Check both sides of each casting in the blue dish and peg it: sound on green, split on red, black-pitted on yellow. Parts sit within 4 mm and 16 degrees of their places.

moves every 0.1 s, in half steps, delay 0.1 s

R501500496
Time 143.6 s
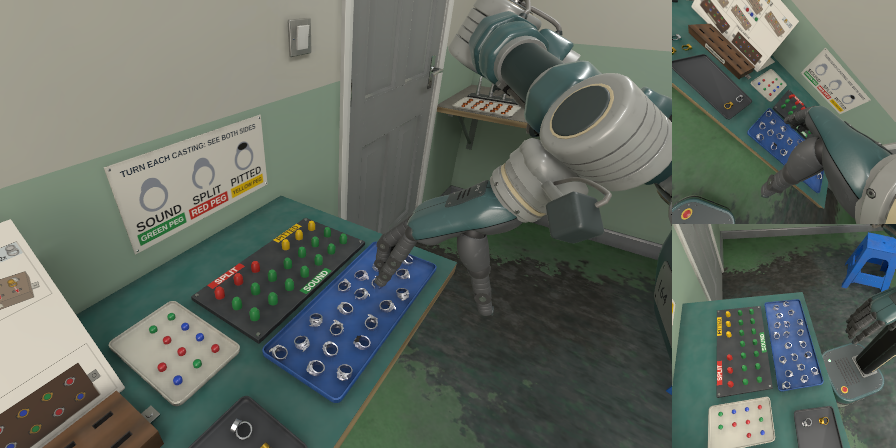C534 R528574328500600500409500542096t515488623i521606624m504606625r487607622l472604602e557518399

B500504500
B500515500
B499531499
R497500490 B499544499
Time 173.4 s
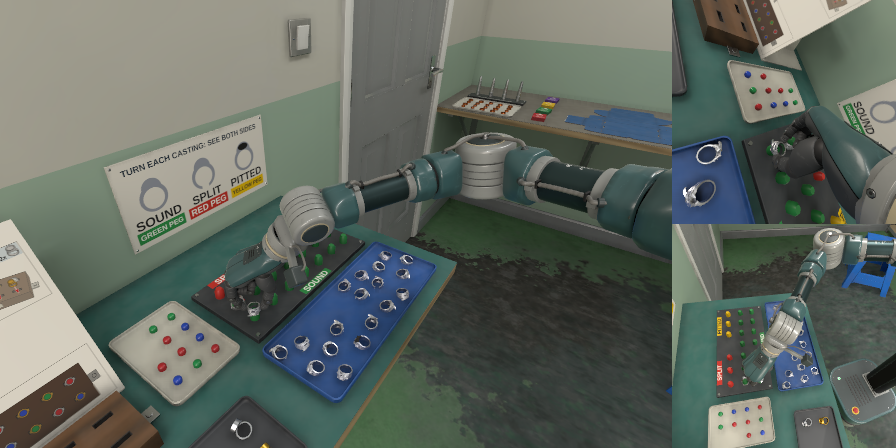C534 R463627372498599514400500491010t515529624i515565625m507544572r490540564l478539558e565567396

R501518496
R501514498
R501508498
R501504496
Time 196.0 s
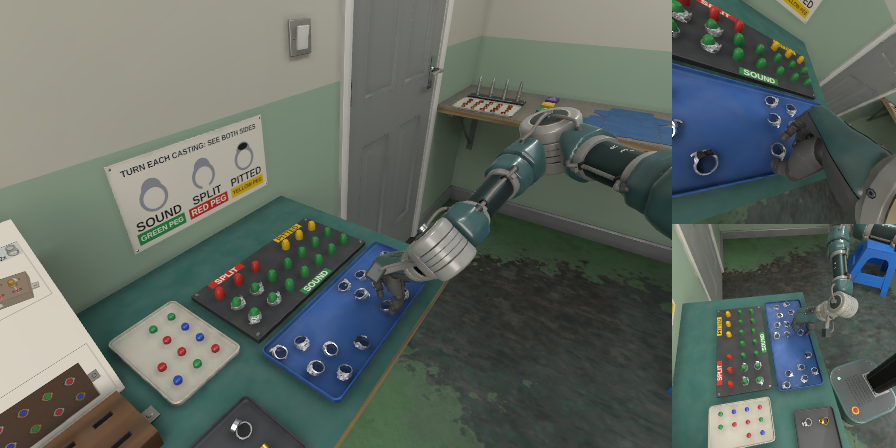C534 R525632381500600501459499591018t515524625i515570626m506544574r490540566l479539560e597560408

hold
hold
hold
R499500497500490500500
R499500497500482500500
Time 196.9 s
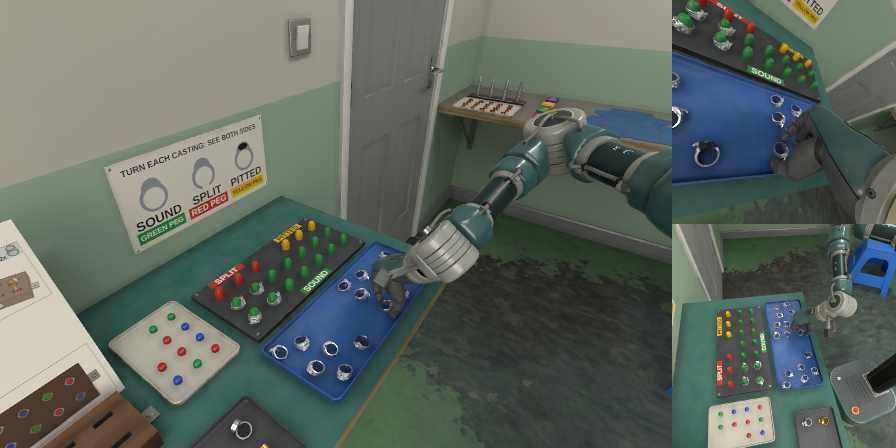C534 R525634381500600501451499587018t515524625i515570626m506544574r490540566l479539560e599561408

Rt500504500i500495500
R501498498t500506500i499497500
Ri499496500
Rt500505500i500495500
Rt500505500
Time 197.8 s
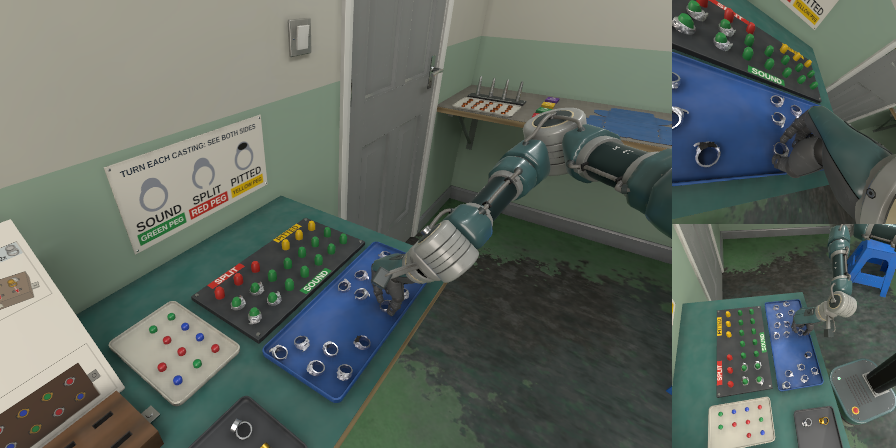C534 R525634381500600500451500587011t515529625i515566626m506544574r490540566l479539560e599561408

R485466488487498506500m500500498r500500498
R471460480473496509500
R455458472458492514500i500497499e526478504
R443458465447490520500
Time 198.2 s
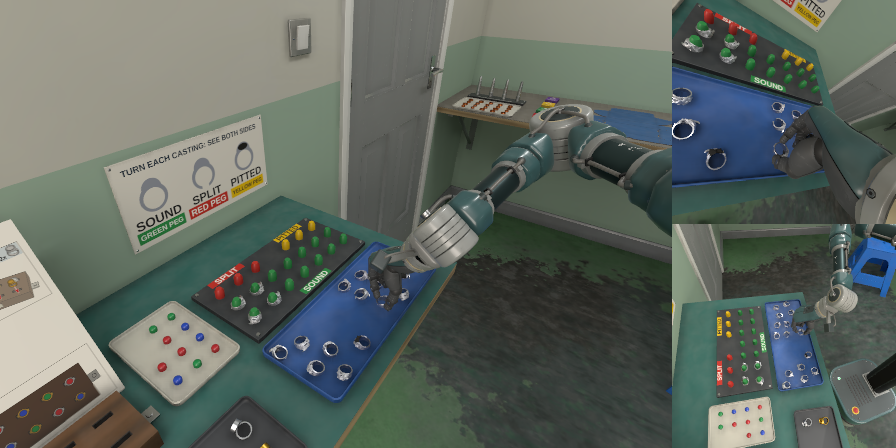C534 R522628379497600491450506586010t515529625i515565626m506544572r490540564l479539558e602558409

R436452460439490523500
R436448455435490524500
R437436458433490523500
R440424461432490525500
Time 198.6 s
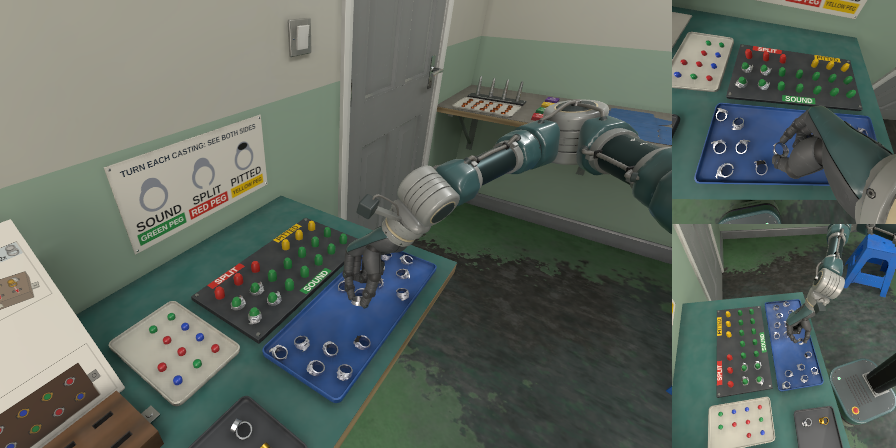C534 R509618369485586451441532574010t515529625i515565625m506544571r490540564l479539558e606556409

R445408470434490526500
R451396477434490526500
R456384485434490526500
R459376495434490526500e490520498
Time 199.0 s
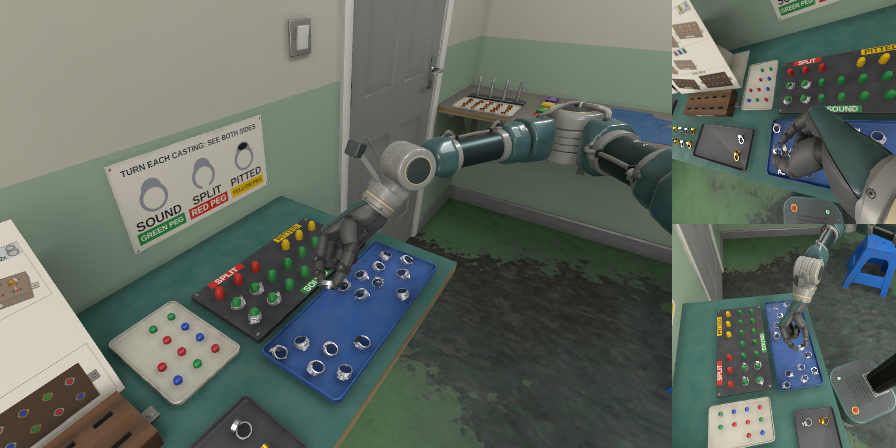C534 R497598362478550416429550549010t515529625i515565625m506544571r490540564l479539558e606557409

R467372507435490524500e482522497
R474376516439490523500e480524496
R482394519450492519500e483530495
R489420517462494515500e479534494
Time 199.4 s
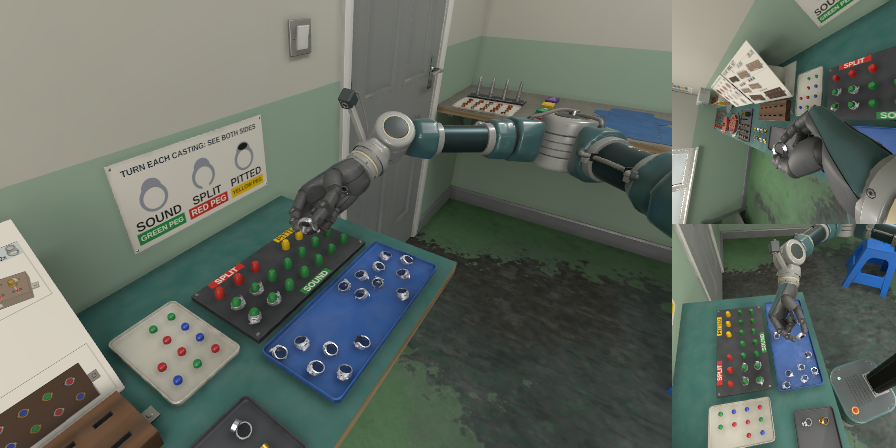C534 R489570363480504402417553519010t515529625i515565625m506544571r490540564l479539558e603561409

R496456509477496508500e487526495
hold
R501498496
hold
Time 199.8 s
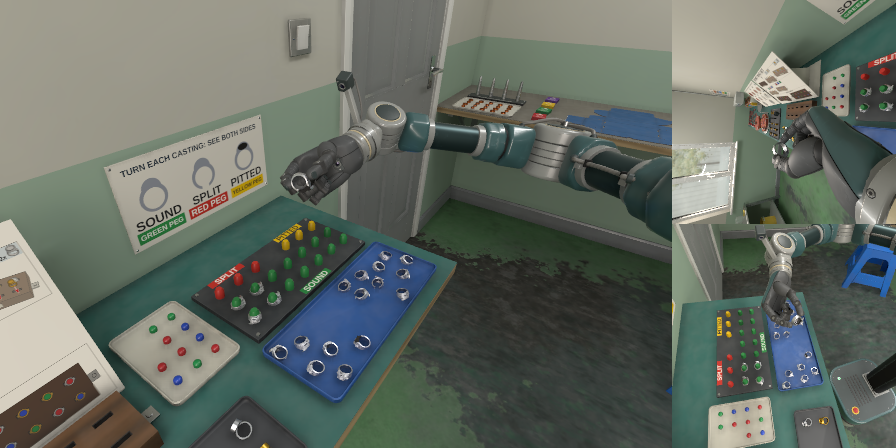C534 R488559366483485403413549508010t515529625i515565625m506544571r490540564l479539558e600566408

hold
hold
R491524501512502496500
R482552508526504493500
R472580521541506488500
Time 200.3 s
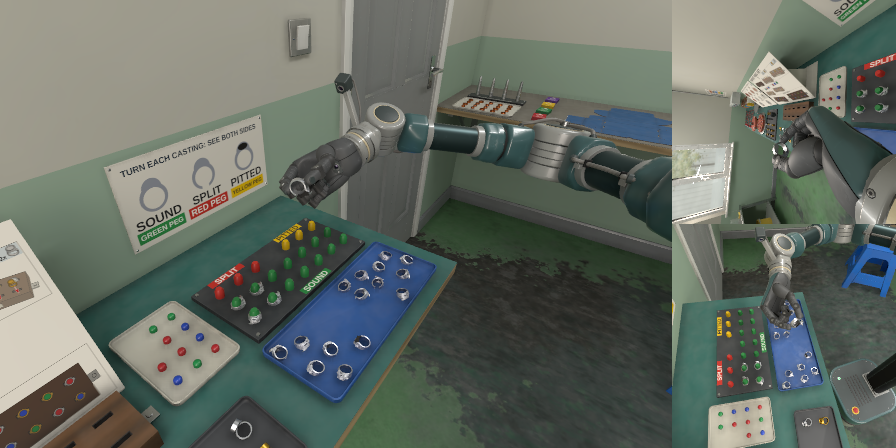C534 R487562366482491402414550511010t515529625i515565625m506544571r490540564l479539558e600566408

R468598533553508486500
R467606545560508485500
R467606556562510484500t501504499e465482497
R471600568564510484500e465474497
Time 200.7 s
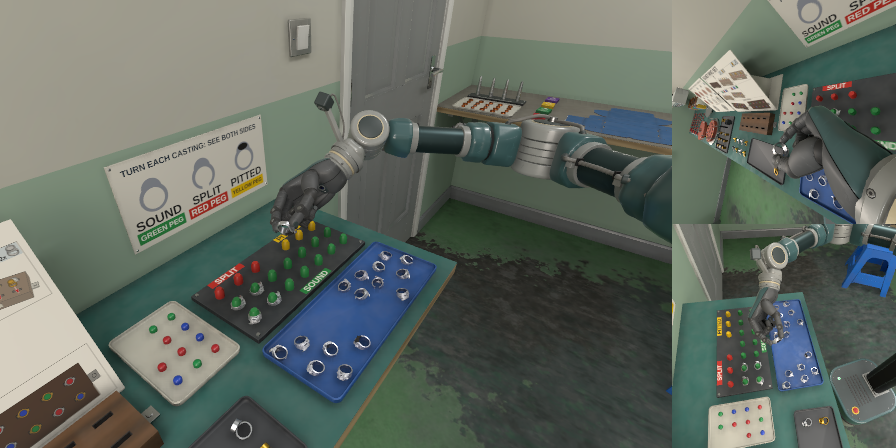C534 R480584375478530407421550535010t515529625i515565625m506544571r490540564l479539558e594564407

R474594576564510484500
R477584586564510484500
R479574591564510484500
R483562597564510484500
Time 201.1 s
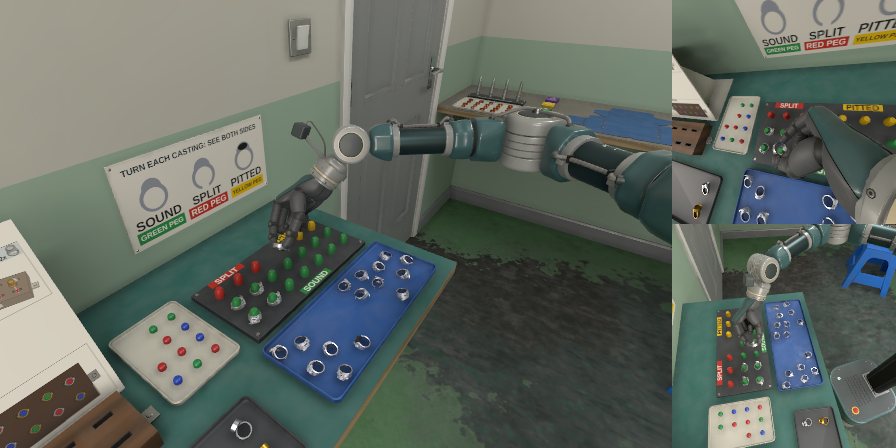C534 R474605393478570432429537560010t515530625i515565625m506544571r490540564l479539558e587559406

R486552600564510484500
R489542599562510486500e460486486
R491536593559510487500e456490485
R493532577549508489500e461496485
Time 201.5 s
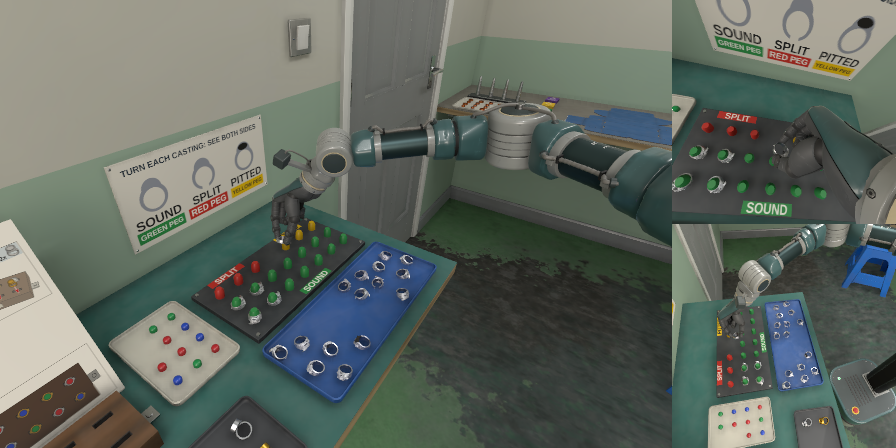C534 R471617416484594470436514576010t515530625i515565625m506544571r490540564l479539558e579557404

R497530557536506490500e469508486
R499526530521504495500e480510490
R502518507
R501508496
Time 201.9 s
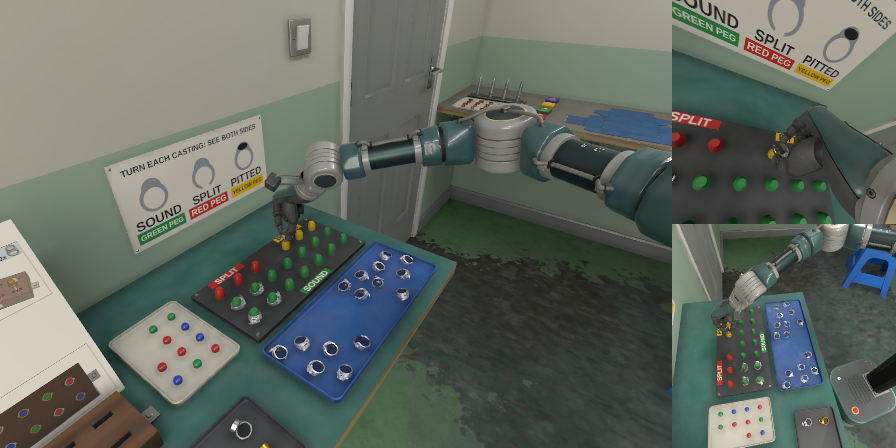C534 R471624427489599492440500580010t515530625i515565625m506544571r490540564l479539558e573557402

hold
hold
hold
R501502498
R503508499
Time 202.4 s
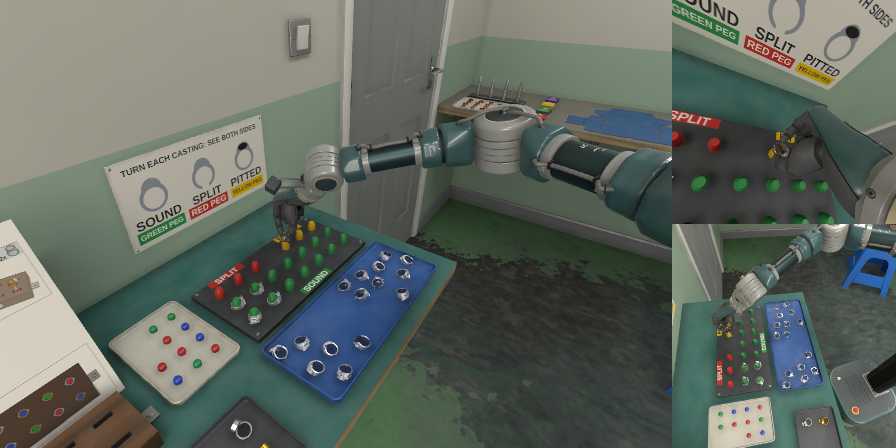C534 R471624427489599492440500580010t515530625i515565625m506544571r490540564l479539558e573557401

R503514497
R501518496
R501518496
R501518496
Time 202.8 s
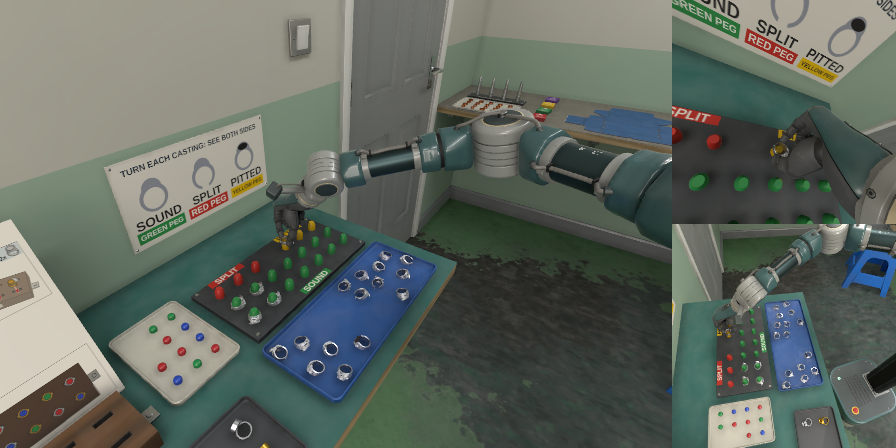C534 R471628427489599492440500580010t515530625i515565625m506544571r490540564l479539558e572559401

R501514498
R501508498
hold
hold
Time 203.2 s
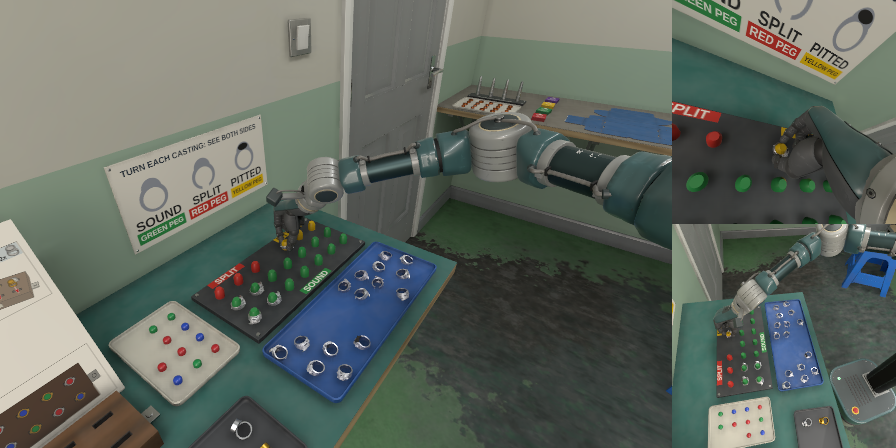C534 R471631427489599492440500580010t515530625i515565625m506544571r490540564l479539558e572560401

hold
hold
hold
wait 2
R503496497t500502500i500498500
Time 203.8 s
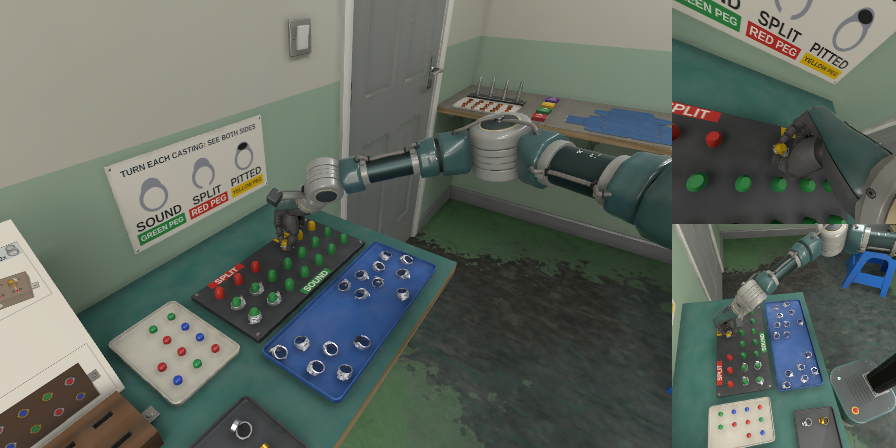C534 R471631427489599492440500580010t515530625i515565625m506544571r490540564l479539558e572560401

R503494497t499500500i500499500
R501492496t500499500i500501500
R501488496t500498500i500502500
R501476496t500498500i500503500
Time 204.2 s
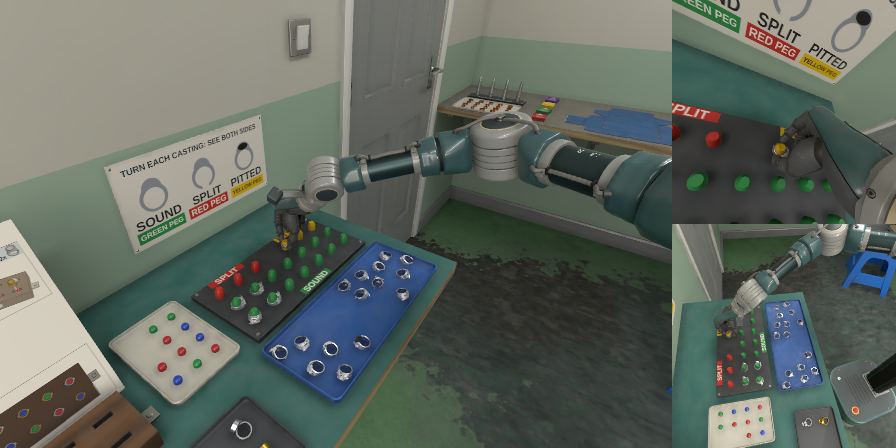C534 R471630427489599492440500580012t515528625i515566626m506544571r490540564l479539558e572560401

R504464495500498500500t500497500i500503500
R523464485503486499500t500496500i500503500m500500501r500500501l500500501
R545474473503472499500m500500502r500500502
R571484461504458500500l500500502e581482530
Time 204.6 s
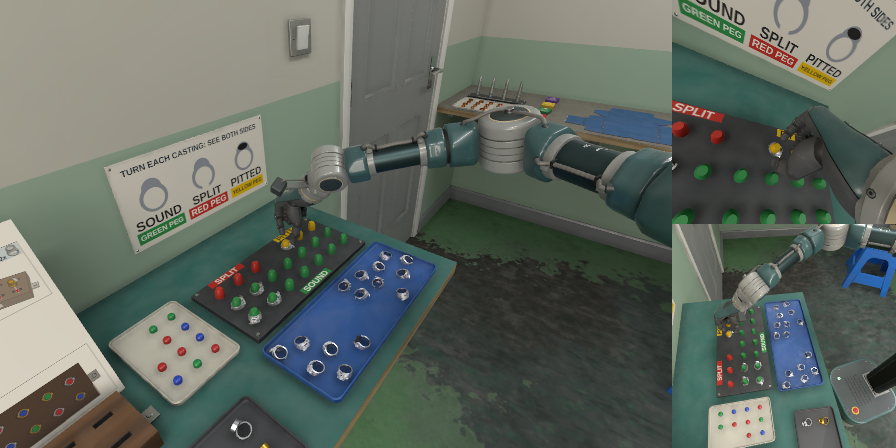C534 R474624426490599492435499576017t515525625i515569626m506544572r490540564l479539558e575557403

R587494448505446498500
R599500440505440498500m500500501
R602500437505436498500
R605500436505434498500
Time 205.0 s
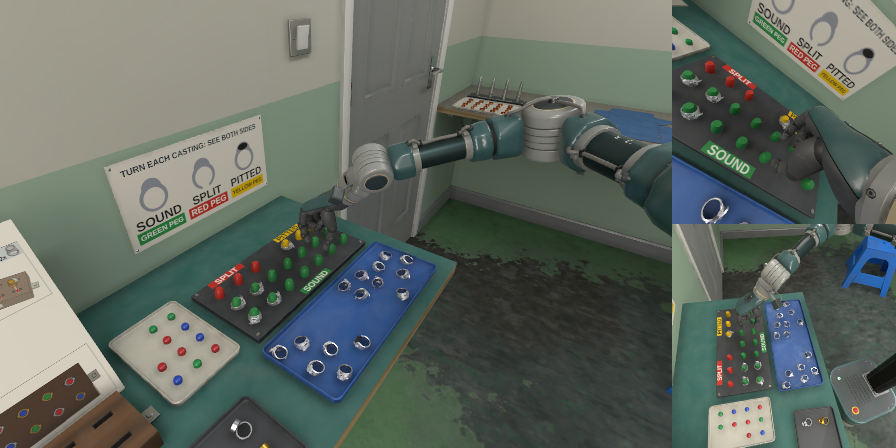C534 R492623415494600493411497545018t515524625i515570626m506544574r490540566l479539560e595555408

R605500436505434498500
R607500437505434498500
R605500436505434498500
R602506437503436497500
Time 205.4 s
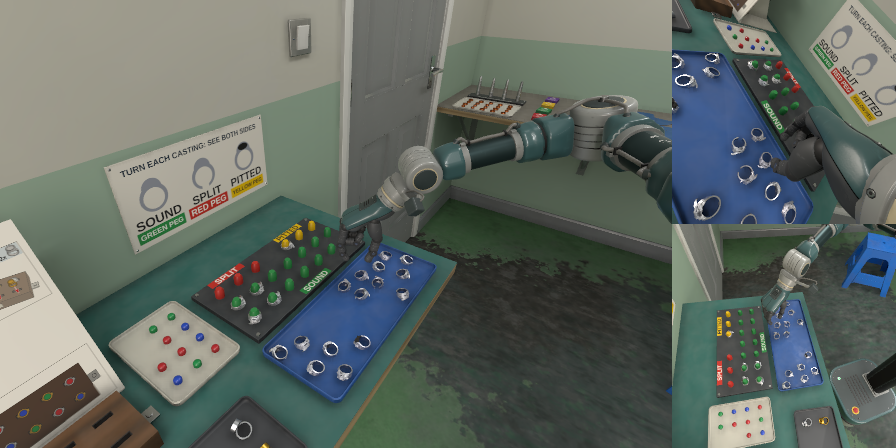C534 R514623403497600497400497499018t515524625i515570626m506544574r490540566l479539560e617554409

R594514442503440497500
R577518453503450497500
R560516463503462499500
R532510478501478498500
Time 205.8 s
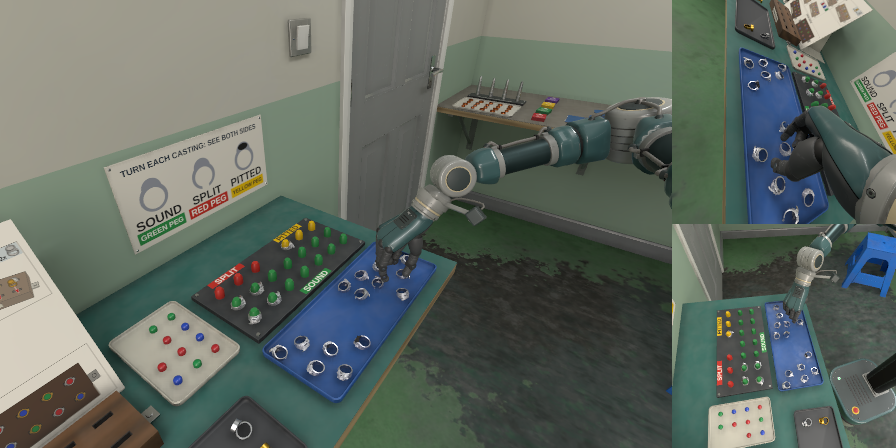C534 R532625392499600500408500461018t515524625i515570626m506544574r490540566l479539560e631554406

R513504490
hold
hold
R501510498
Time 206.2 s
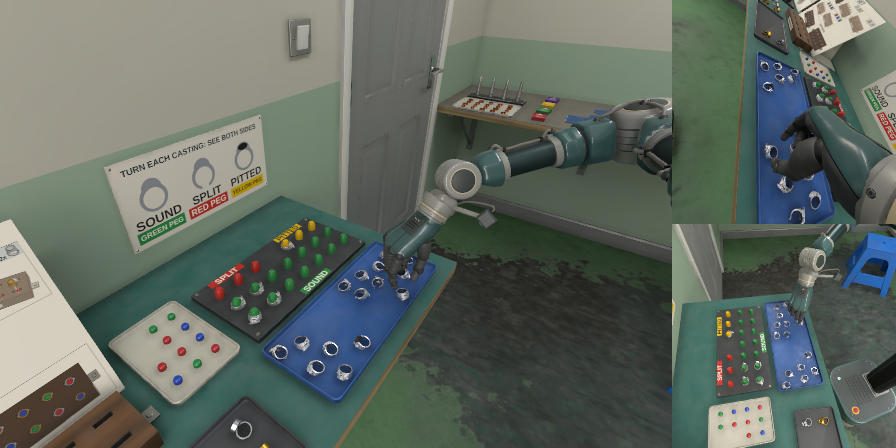C534 R535626391500600500411500455018t515524625i515570626m506544574r490540566l479539560e633554405

R500522500
R500528500
R501526498
R501520496
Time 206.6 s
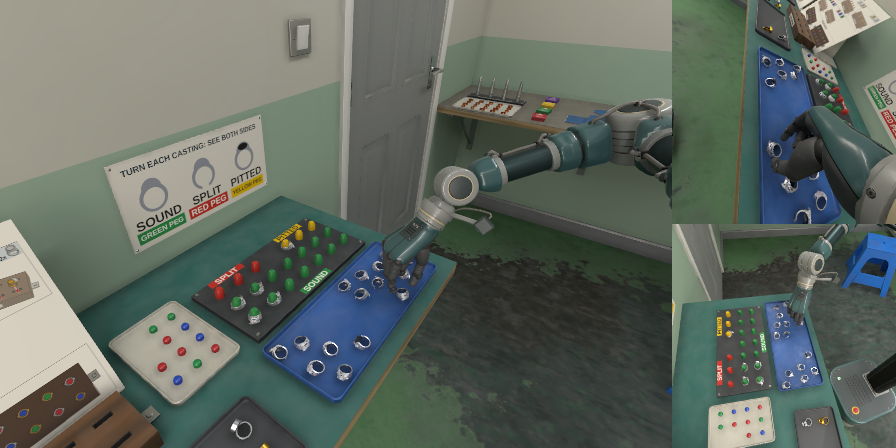C534 R535631391500600500410500455018t515524625i515570626m506544574r490540566l479539560e632555406

R501514496
hold
hold
hold
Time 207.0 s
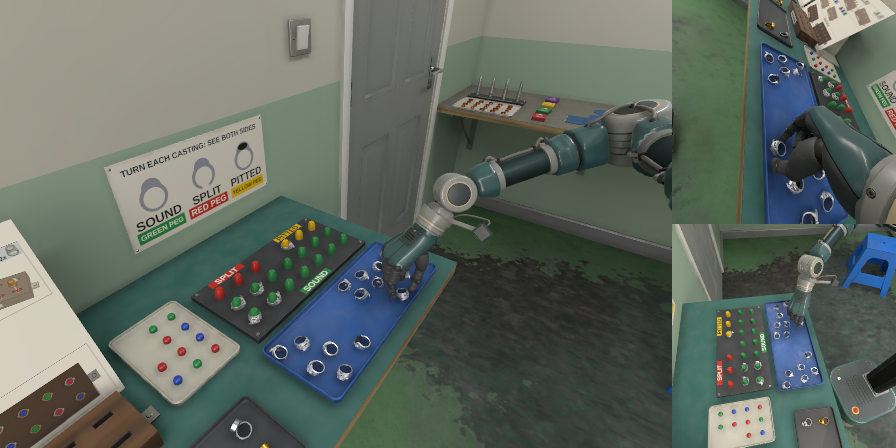C534 R535634391500600500410500455018t515524625i515570626m506544574r490540566l479539560e631555406

Rt500506500i500494500
R499500497
Rt500506500i500493500
Rt500505500i500493500
Rt500503499i500496499
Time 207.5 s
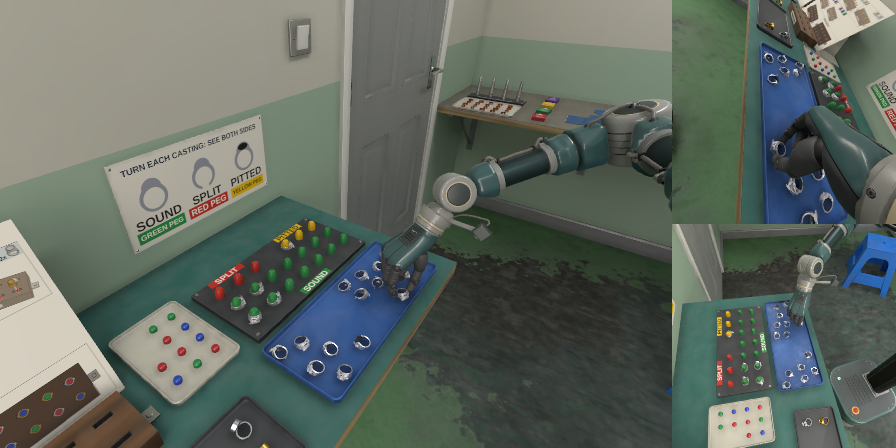C534 R535634391500600500410500455011t515529625i515565626m506544574r490540566l479539560e631555406

Rm500500499r500500499l500500499
R501494498m500500498l500500498
R501484498r500500498
R497470492494504498500
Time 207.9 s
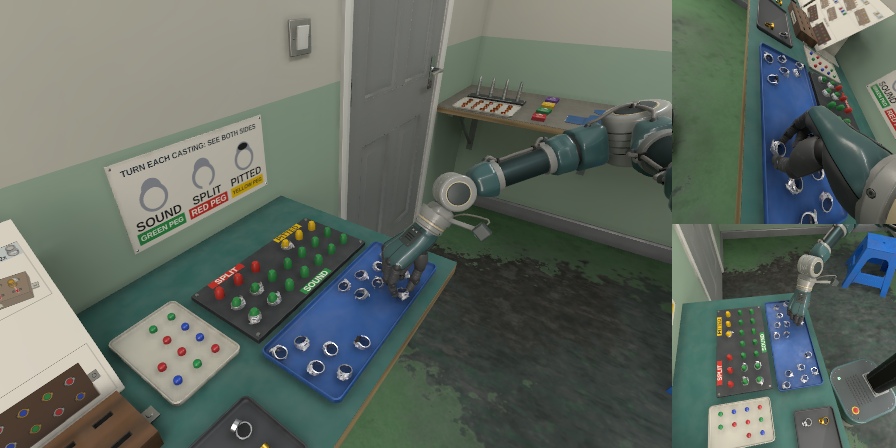C534 R535633391500600500410500455011t515529625i515564626m506544573r490540565l478539558e631555406

R491462479481508495500
R482458469466514489500
R472460461453518484500e466498510
R463464458445522481500e453500511
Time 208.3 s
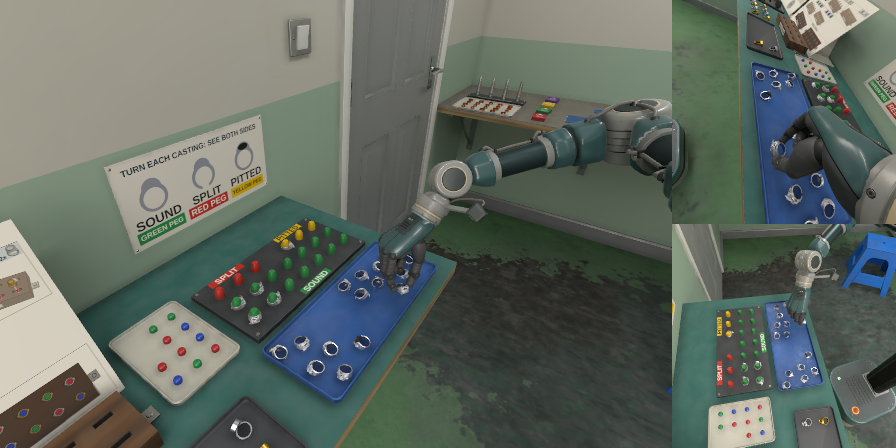C534 R532625387505598482407498463011t515528625i515564626m506544572r490540564l478539558e630555406

R454466458439524480500e449506510
R451464461437526480500e445512508
R447460466437526480500e446512507
R441454475437526480500
